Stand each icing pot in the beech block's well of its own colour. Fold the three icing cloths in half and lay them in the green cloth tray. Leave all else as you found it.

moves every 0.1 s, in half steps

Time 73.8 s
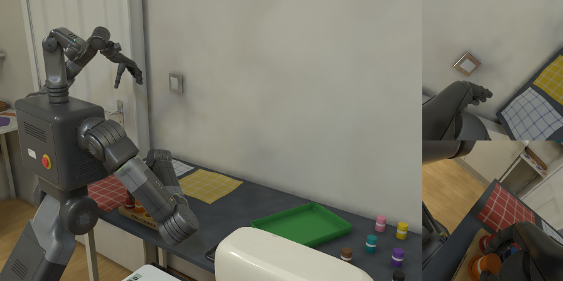C520 R431691599500600501421499561024t515526624i524564625m506567625r490543556l478542551e475667517 L413598683500600500425500434096t515512623i521394624m504394625r487393622l472396602e337596694

R500508500
R499508498
R499508498
R500508500
R500508500
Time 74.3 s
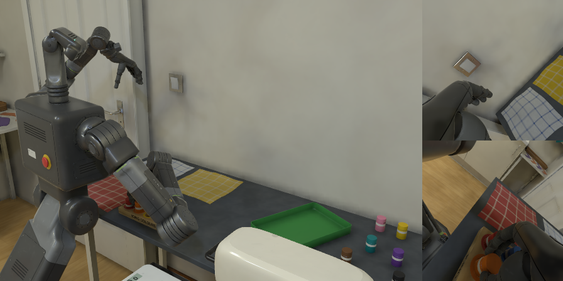C520 R431694599499600501421499561024t515526624i524564625m506566625r490543556l478542551e474667516 L413598683500600500425500434096t515512623i521394624m504394625r487393622l472396602e337596694

R500510500
R500496500
hold
hold
hold
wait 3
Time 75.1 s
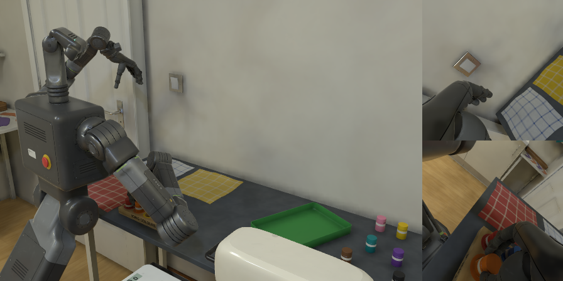C520 R431694599500600501421499561024t515526624i524564625m506566625r490543556l478542551e474667516 L413598683500600500425500434096t515512623i521394624m504394625r487393622l472396602e337596694

R500502500
R500506500
R499506498
R497506499
R498506501
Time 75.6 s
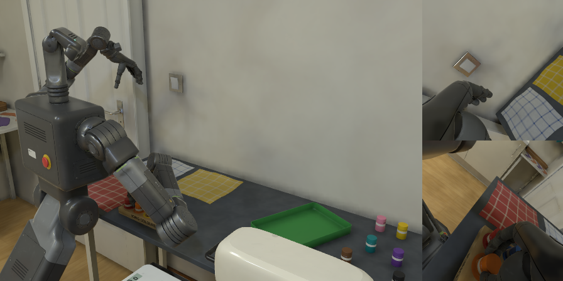C520 R431695599499600501421499561024t515526624i524564625m506566625r490543556l478542551e474668516 L413598683500600500425500434096t515512623i521394624m504394625r487393622l472396602e337596694

R500506500
R500498500t502517496i499493498
hold
hold
hold
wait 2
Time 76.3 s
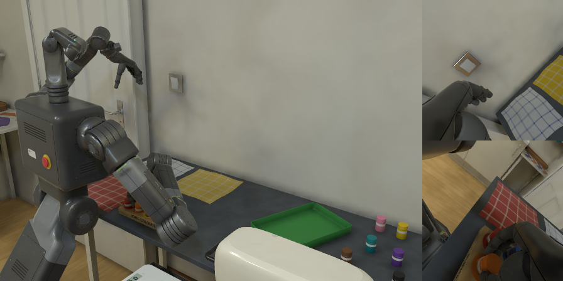C520 R431695599500600501421499561024t516526624i524564625m506566625r490543556l478542551e474668516 L413598683500600500425500434096t515512623i521394624m504394625r487393622l472396602e337596694

Rt501513497i499494499m499494498
Rt501505499i500498499m500498499
Rt500499500i500501500m500501500
Rt500499500
Rt500498500i500502500m500502500
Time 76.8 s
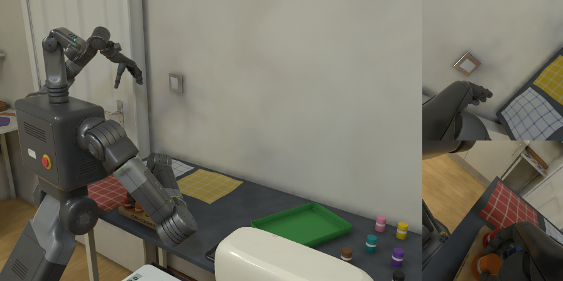C520 R431695599500600501421499561027t516524625i524566625m506568625r490543556l478542551e474668516 L413598683500600500425500434096t515512623i521394624m504394625r487393622l472396602e337596694

Rt500498500i500502500m500502500
Rt500495500i500506500m500505500r500499501l500500501
Rt500497500m500506500r500498504l500498504
Rm500506500r500499503l500499503
Ri500502500m500505500r500498506l500499504
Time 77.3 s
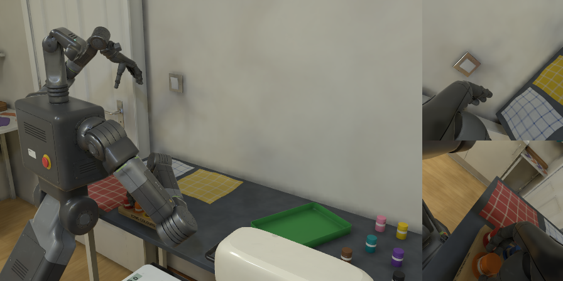C520 R431695599499600501421499561036t516521624i524572625m506573625r490542559l478541554e474668516 L413598683500600500425500434096t515512623i521394624m504394625r487393622l472396602e337596694

Rm501504501r500499504
Rm501504501r500500504l501498504
Rr500500502
Rr500500502l501499503
Rm500501500r500500502
Rt499500500r500500502
Rl500500501
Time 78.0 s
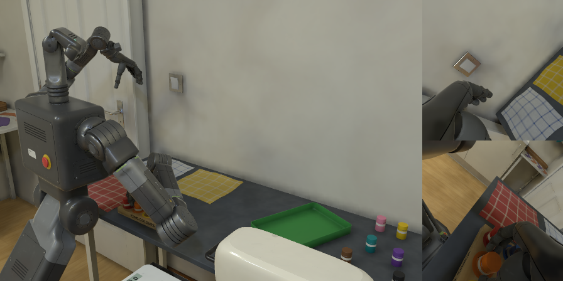C520 R431695599499600501421499561038t515520624i524573625m507575625r490541565l479539559e474668516 L413598683500600500425500434096t515512623i521394624m504394625r487393622l472396602e337596694

R500492500m499500500r500499501
R500486500
R500476500m500499500
R502466499t500499500i499502500
R509460501501504502500
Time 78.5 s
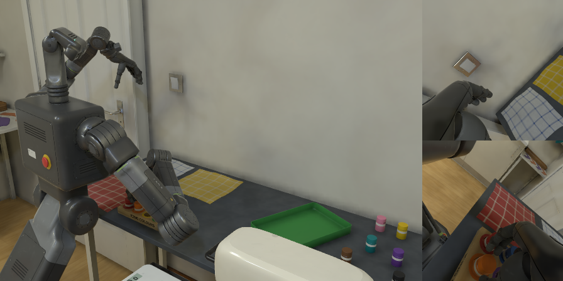C520 R431690599500600501421499561038t515520624i524573625m506575625r490540566l479539560e475667518 L413598683500600500425500434096t515512623i521394624m504394625r487393622l472396602e337596694

R517460505501508502500t500498500i500502500m500501500
R524464508501512504500t500497500i500503500m500503500
R530472513501514504500i500502500m500502500
R530478513503514503500t500496500i500503500m500503500
R524482508503512501500t500498500m500501500
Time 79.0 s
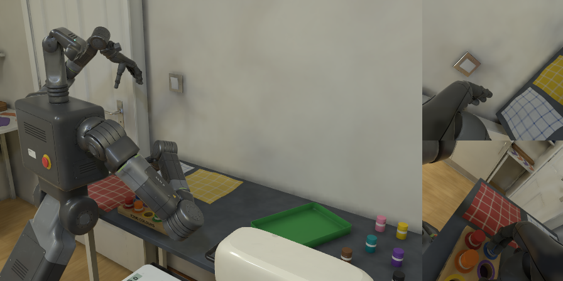C520 R436682602497600502427496568044t515517624i524577625m506577625r490540566l479539560e478664518 L413598683500600500425500434096t515512623i521394624m504394625r487393622l472396602e337596694

R515488505501508502500t500497500i500502500m500502500
R510492505501506502500
Ri500501500
hold
hold
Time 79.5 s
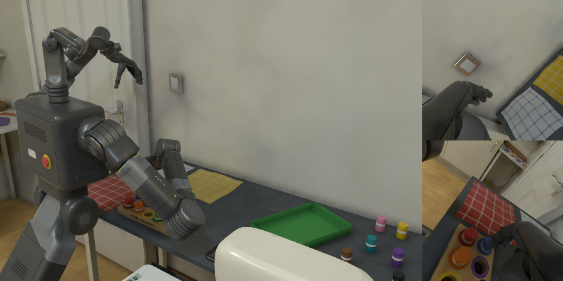C520 R439680603496600503431495572050t514514624i524579625m507579625r490540566l479539560e479663518 L413598683500600500425500434096t515512623i521394624m504394625r487393622l472396602e337596694

B502498500
B510492500
R502498499 B522483500
B534474500
B542468500
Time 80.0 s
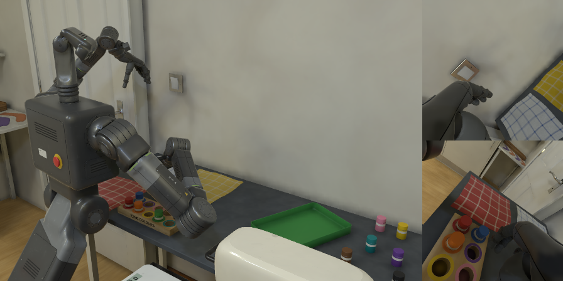C520 R448680605497600503431495572050t514514624i524579625m507579625r490540566l479539560e490663519 L421597685501600500425501434096t515512623i521394624m504394625r487393622l472396602e348596696

B546465500
B546465501
B542469501
B532476500
B522483500
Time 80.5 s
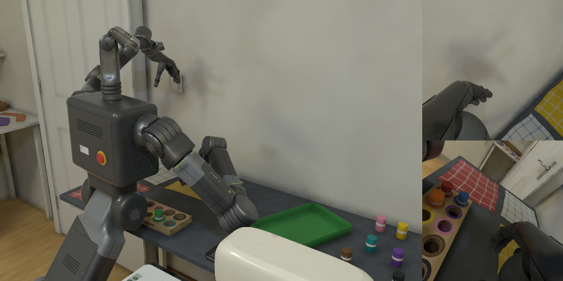C520 R481680611495600503431494572050t514514624i524579625m507579625r490540566l479539560e518663525 L454598691499600500425499434096t515512623i521394624m504394625r487393622l472396602e376596701

B510492500
hold
hold
hold
hold
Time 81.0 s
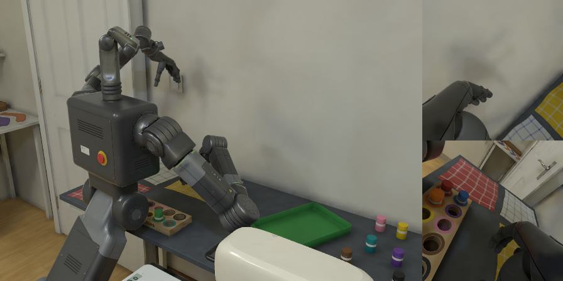C520 R480680610496600503431495572050t514514624i524579625m507579625r490540566l479539560e521663525 L453597690500600500425500434096t515512623i521394624m504394625r487393622l472396602e378596701

hold
hold
hold
hold
R508498497500504500500
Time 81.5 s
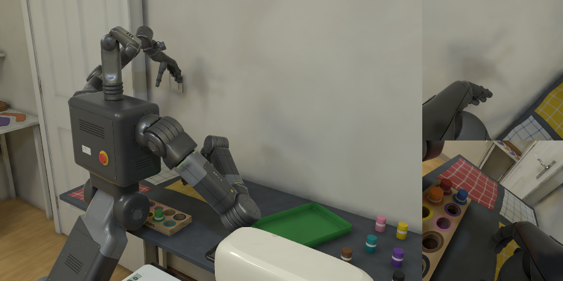C520 R481680611496600503431495572050t514514624i524579625m507579625r490540566l479539560e521663525 L454598691500600500425500434096t515512623i521394624m504394625r487393622l472396602e379596701

R521498495502508499500i500501500m500501500
R537498489504514501500
R550496487505518502500t501499500i500501500m500502500
R566494483505524502500i500501500m500501500
R578496481507530502500t500498500i500502500m500501500
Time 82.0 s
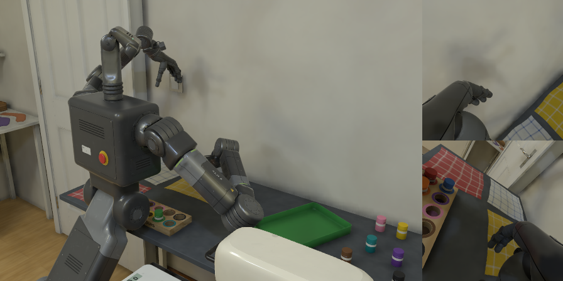C520 R495679608495600508445491583052t515513624i524580625m507581625r490540566l479539560e522657514 L454598691500600500425500434096t515512623i521394624m504394625r487393622l472396602e379596701

R584496479507532502500
R588496478507534502500m500501500e490458436
R588494480506534500500t500499500m500501500e488462443
R588494480506534500500t500499500i500501500m500502500e487464451
R588494480507534502500t500499500e485470458
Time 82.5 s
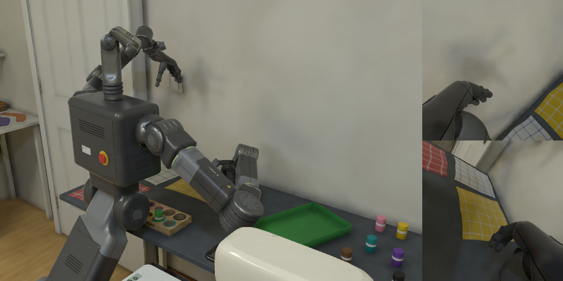C520 R519678602498599516473484595055t515512624i524582625m507582625r490540566l479539560e519646498 L454597690500600500425500434096t515512623i521394624m504394625r487393622l472396602e379596701

R588496478507534502500t500498500i500502500m500502500e482480466
R588496480507534502500e483492474
R586496480507534502500t500498500e483500481
R583496477506534500500i500501500
R582494473506534500500
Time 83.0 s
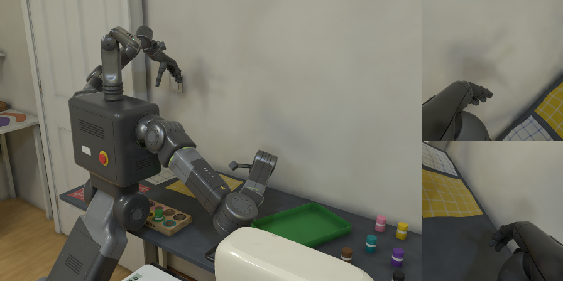C520 R542677596502597523505477597059t515510625i524584625m507584625r490540566l479539560e515644491 L455598690500600500425500434096t515512623i521394624m504394625r487393622l472396602e379596701

R573496466504534501500
R566498458502534499500
R557500450502534499500
R552500444500536500500
R548502439499536498500
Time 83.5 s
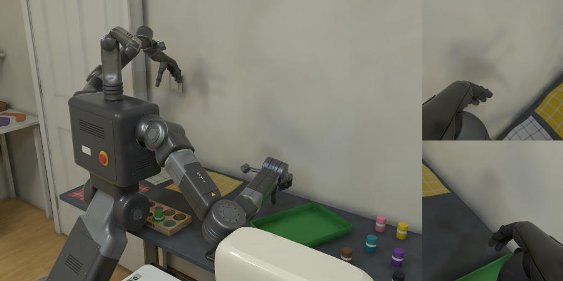C520 R559677583509597523536475590059t515509625i524584625m507584625r490540566l479539560e507647487 L455597690500600500425500434096t515512623i521394624m504394625r487393622l472396602e379596701

R548502439499534498500
R547502439498534501500
R547500441498536501500
R547500441497536499500
R547500441499534498500
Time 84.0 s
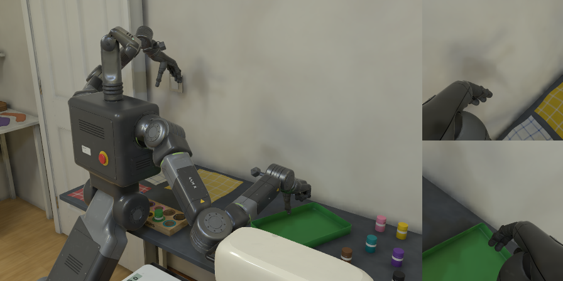C520 R571678568515597519560475576059t515509625i524584625m507584625r490540566l479539560e499651484 L454597690500600500425500434096t515512623i521394624m504394625r487393622l472396602e379596701

R548500439500534500500
R549500440500534500500
R549500440497536499500
R547500441497536499500
R549500440500534500500
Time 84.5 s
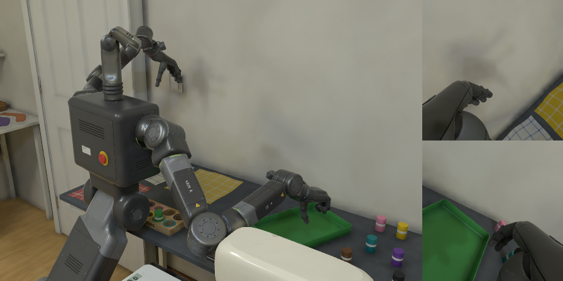C520 R586678549521597513583475550059t515509625i524584625m507584625r490540566l479539560e496654485 L454597690500600500425500434096t515512623i521394624m504394625r487393622l472396602e379596701

R547502441500534500500
R547502441499534498500
R547506441497534499500
R544514444498530501500
R539522448500526500500
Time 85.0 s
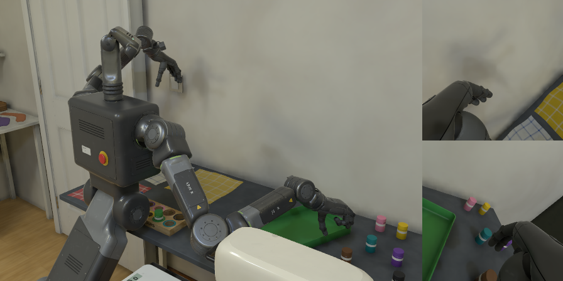C520 R599681533523597506594476523059t515509625i524584625m507584625r490540566l479539560e497657488 L455597690500600500425500434096t515512623i521394624m504394625r487393622l472396602e379596701

R530524458499520498500
R522524467497516499500
R515516476497512499500
R508510487
R502504495500502500500
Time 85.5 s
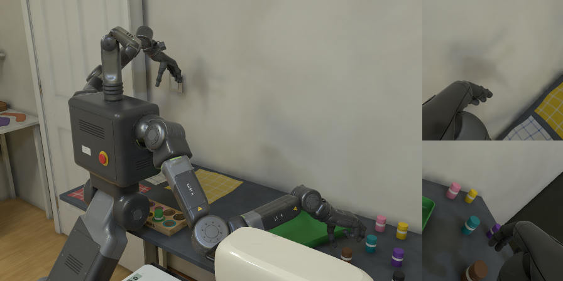C520 R604687526524597503596475513059t515509625i524584625m507584625r490540566l479539560e498659491 L455597690500600500425500434096t515512623i521394624m504394625r487393622l472396602e379596701

hold
hold
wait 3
R498496505
hold
hold
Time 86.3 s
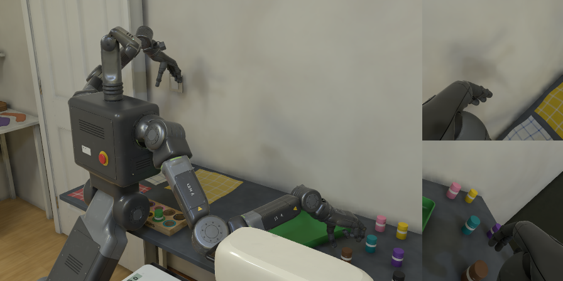C520 R604687526524597503596476513059t515509625i524584625m507584625r490540566l479539560e498659491 L455597690500600500425500434096t515512623i521394624m504394625r487393622l472396602e379596701

hold
R501504502t500501500i500499500
R503512501t500503500i500497500m500498500
R505522502t500505500i500498500r500500499
R505528502t500502500i500498500r499500500
R503532501t500501500m500499500r500501500
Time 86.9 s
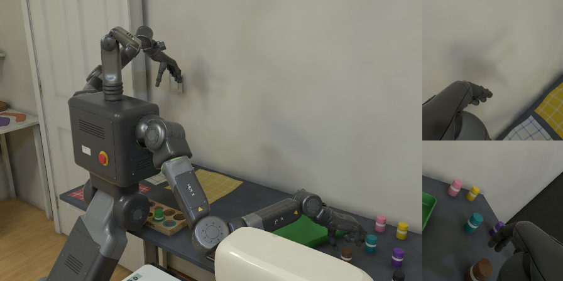C520 R605690526524597503596476513054t515513625i524582625m507582625r490540566l479539560e498660492 L455597690500600500425500434096t515512623i521394624m504394625r487393622l472396602e379596701

R501532502t501506500i500496500m500496500r500500499l500500499
R499522503t500501500i500499500m500499500r501500500l501500500
R499512503t500506499i500496500m500496499r500500499l500500499
R500504500t500499500i500499500m500499500r500500501l500500501
hold
